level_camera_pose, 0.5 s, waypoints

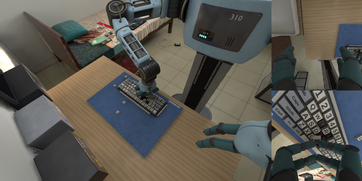R 9 556 419, -6 97 23, -96 0 -27, 5, tips 19 -10 110, 19 11 110, -19 6 108, -19 -6 108. L 183 310 46, 0 100 0, -73 0 68, 112, tips 19 66 131, 19 -66 131, -19 -66 131, -19 66 131. Base. Camera 606, -7 79 61, 100 9 0
R502639355494597523404500473005t500500500i500500500m500500500r500500500 L546577261500600500427500568112t500500500i500500500m500500500r500500500 B500500500

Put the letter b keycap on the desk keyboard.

R496640361481597517431500427000t500505497i500492495m500496497r500504498 L546577262
